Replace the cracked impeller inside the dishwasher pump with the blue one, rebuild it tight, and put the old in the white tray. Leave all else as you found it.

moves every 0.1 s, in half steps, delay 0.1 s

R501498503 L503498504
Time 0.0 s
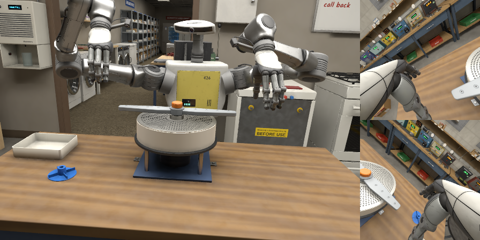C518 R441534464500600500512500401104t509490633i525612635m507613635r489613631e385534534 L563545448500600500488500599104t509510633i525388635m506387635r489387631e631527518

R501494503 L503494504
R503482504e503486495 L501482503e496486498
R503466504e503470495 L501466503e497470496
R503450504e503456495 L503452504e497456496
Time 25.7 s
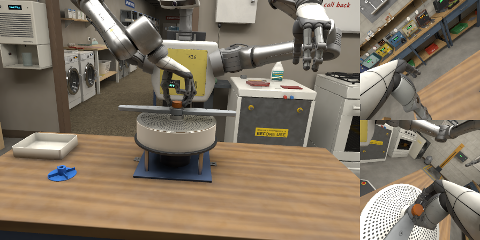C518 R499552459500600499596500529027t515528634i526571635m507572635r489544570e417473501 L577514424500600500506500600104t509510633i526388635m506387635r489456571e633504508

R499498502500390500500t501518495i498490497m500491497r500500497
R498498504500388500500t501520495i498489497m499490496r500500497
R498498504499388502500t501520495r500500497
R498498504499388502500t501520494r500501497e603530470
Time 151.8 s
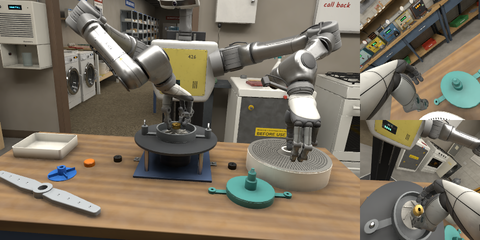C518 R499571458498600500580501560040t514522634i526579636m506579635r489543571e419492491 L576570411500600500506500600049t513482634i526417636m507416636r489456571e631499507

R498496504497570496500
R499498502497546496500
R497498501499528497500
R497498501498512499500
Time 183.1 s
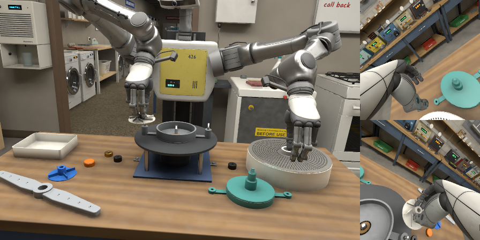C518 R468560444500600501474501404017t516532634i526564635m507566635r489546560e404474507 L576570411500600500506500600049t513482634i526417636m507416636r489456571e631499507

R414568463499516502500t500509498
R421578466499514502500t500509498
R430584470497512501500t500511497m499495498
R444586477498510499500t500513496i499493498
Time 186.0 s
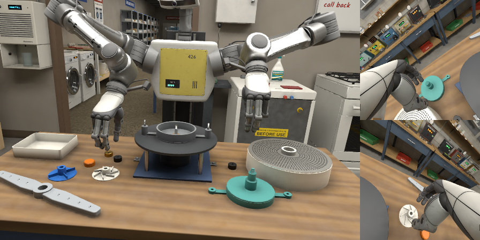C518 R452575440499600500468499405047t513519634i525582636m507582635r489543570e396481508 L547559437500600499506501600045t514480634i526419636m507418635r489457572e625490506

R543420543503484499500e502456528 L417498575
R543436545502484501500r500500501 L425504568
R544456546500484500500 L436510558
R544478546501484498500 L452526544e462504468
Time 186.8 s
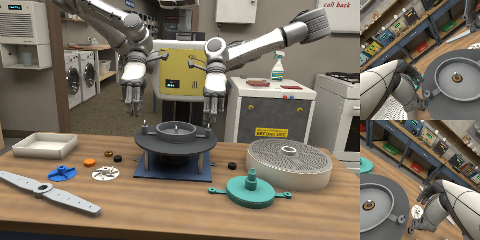C518 R469559457500600499490499401046t513520634i525582636m507582635r489543571e399471512 L525566457500600500506500600045t514480634i526419636m507418635r489457572e612491495

R517538519502494501500
R508536511 L501500503
R504524506
R500510504
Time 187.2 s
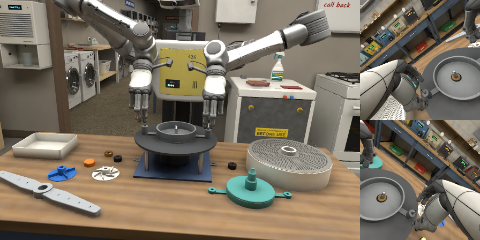C518 R472566460499600500494500400046t514520634i525582636m507582635r489543571e401474509 L525567456500600500506500600045t514480634i526419636m507418635r489457572e613491495

hold
hold
L499498502
hold
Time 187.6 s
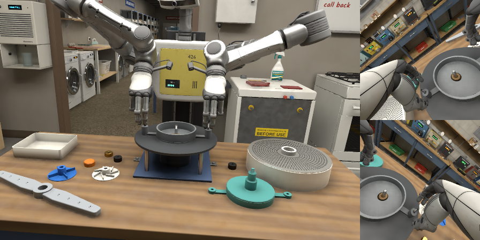C518 R472567460499600500494500400046t514520634i525582636m507582635r489543571e401474509 L525567456500600500506500600045t514480634i526419636m507418635r489457572e613491495

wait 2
R502508501t500502500i500498500m500499500 L501508503t500498500i500503500m500502500
R502518501t501505500i500495500m500496500 L502518501t501495500i500506500m500505500
R502526501i500495500 L502526501t501495500
R502528501t501504500i500495500m500496500 L500526500t501495500i500506500m500505500
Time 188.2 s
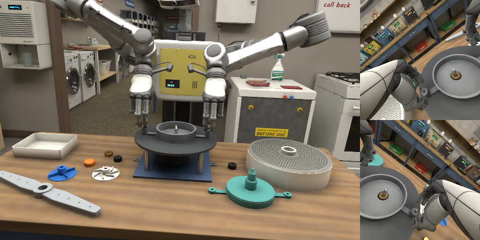C518 R473570460499600500494500400039t514523634i525578636m507579635r489543571e402476507 L525570456500600500506500600037t514477634i526424636m507422635r489457572e613494494

R501524503t501504500i500495500m500496500 L501522503t501496500i500506500m500505500
R499516502i500495500m500496500e506506492 L501516503t501496500i500506500m500505500
R498508504t501503500i500494500m500496500 L500508504t501496500i500506500m500505500
R501502503t501503500i500494500m500496500 L498504504t501496500i500506500m500505500
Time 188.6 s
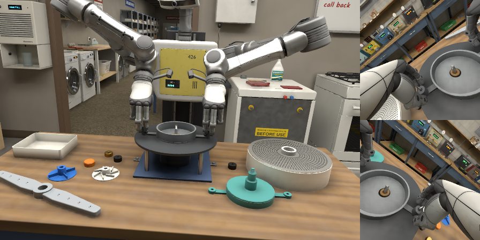C518 R473574460499600500494500400030t515527634i525572636m507574635r489543571e403477505 L525574456500600500506500600026t515472634i526431636m507428635r489457572e612497493

Rt501504500i500494499m500496500 L499502502t501496500i500506500m500505500
Ri500494499m500496500 Lt501496500i500506500m500505500
Rt501504500i500495500m500496500 Lt501496500i500506500m500505500
Rt501504500m500496500 Lt500501500i500501499m500505500
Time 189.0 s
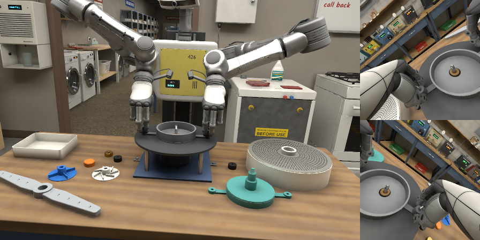C518 R473575460499600500494500400020t515531634i525565635m507569635r489543571e404477505 L525574456500600500506500600017t515468634i526437636m507434635r489457572e612497492

R499500502t500499500i500502500m500496500 Lt500501500m500505500
Rm500496501 Lt501493498i499506498m500502498r500500499
Rm500496501 Lt502482495i498511497m500506496r500500497
R499496502m500495500 Lt502478493i497513496m500508495
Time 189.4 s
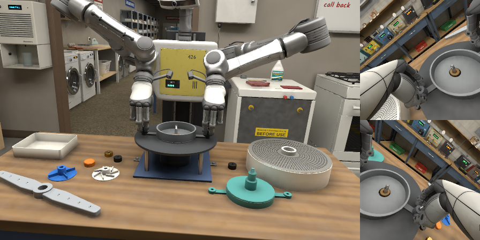C518 R473575459499600500494500400019t515530634i525567635m507565636r489543571e404478505 L525574456500600500506500600014t516468634i526438636m507436635r489457571e612497492

R501488503m500494499 L501490503t502479493r500500497
R501476503t500501500i500501500m500499499 L501476503t502480494r500500497
R501456503t501509498i500497499m500496498r500500499 L499456502t502480494r500500497
R500438504t501514497i499494499m500494497r500500497 L499438502t502480494m499508497r500500497e500456518
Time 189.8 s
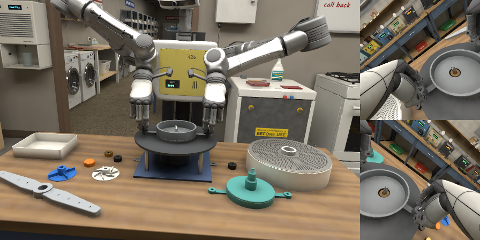C518 R473571459499600500494500400018t515531634i525567635m507563636r489543571e403475507 L525570456500600500506500600013t516467634i526438636m507437634r489457567e613495494

R501426503t501514496i499494498m500492496 L499426502t502479493i497513495r500500497
R500428496t501515495i499494498m499491495r500500497 L500428496t501480494i497512496r500499497
R500446478t501518495i499493498m499489495r500500497 L498446477t502478493i497514495m500509496r500499497
R497466456t501517495i499493498r500500497e500498500 L495466455t502475491i497515494m500510495r500499497
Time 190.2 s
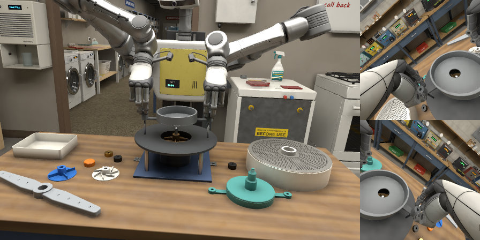C518 R473558459499600500494500400014t516533633i525565635m507562635r489543568e400471512 L525558456500600500506500600013t516467634i526438636m506437635r489456564e613487497

R495486429t501518494i499492497r500500497e508512484 L492484429t502472489i497516493m499512494r500499498
R493494410t501521493i498491497m500489495r500501497e513522473 L490494411t502472490
R492500398t502524491i498490496m499487493r500501497e517532466 L490498397t502472490m499511495r500498499
R490498393498500499500t502525491i498489496r500501497e520536463 L490498393t502473490
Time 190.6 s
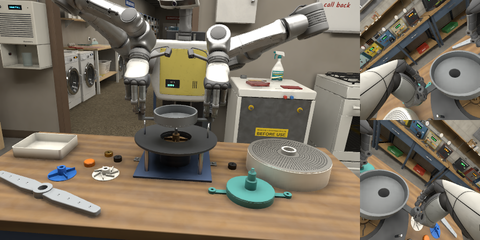C518 R471555440499600501494501400013t516534634i525564635m507562635r489544563e402474508 L524555437500600501506499600012t516466634i527439635m506437635r489454561e608487494

R491500391t502525491e524538460 L490500393t502473490
R492504394t502524491r500501498e530542457 L490506393t502473490
R492522398t501525491e534552452 L491522395t502473490
R493542405t501524491r500502499e535562450 L491542404t502473490i496516494
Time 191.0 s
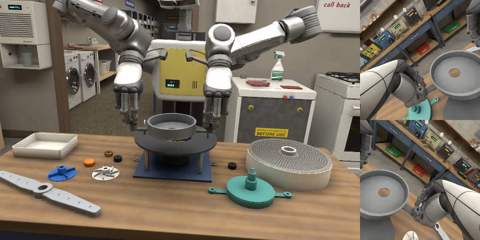C518 R469557418499600501494501400012t516534633i526564635m505561635r489545561e408482500 L522557414500600501506499600012t516466634i527439635m506437635r489453560e599491487

R495564420t501524491e534568452 L492564420t502473490
R496578436t501524491e532568458 L493578437t502473489
R498588459t501524491e526566466 L495588460t502473489
R499590479t501524491e520560472 L497588479t501473490
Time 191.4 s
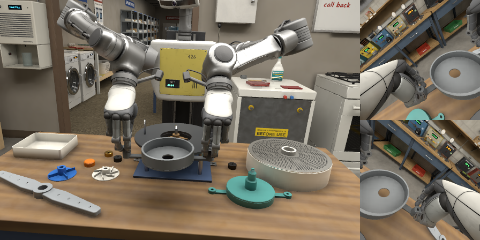C518 R467572403499600501494501400012t516534633i526564635m505561635r489546560e414495492 L520572400500600501506499600012t516466634i527439636m506437635r489453560e591502481

R501588494t501524491e515556478 L498588495t501474490i495516493
R502582501t501524491m501488495e513550482 L499584502t501474490
R503572504498500499500t500524491e514542485 L500574504t501473490
R503562504t500524491e513540486 L499562502t501473490
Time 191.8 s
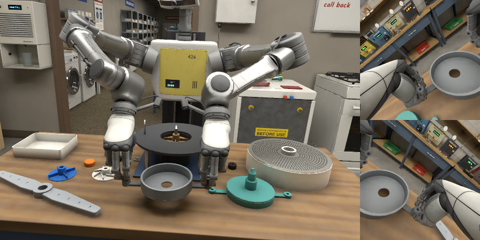C518 R467590402500600501494501400012t516534633i526565635m507561635r489547560e416504488 L520589399500600500506500600012t516466634i526439636m506437635r489453560e590513478

R501548503t500524491 L498550504t501473490
R503538504t500524491i498488495 L498540504t501473490i497517493
R503524504t500524491m498488493 L498524504t501473490
R502514505t500524491 L498514504t501473490
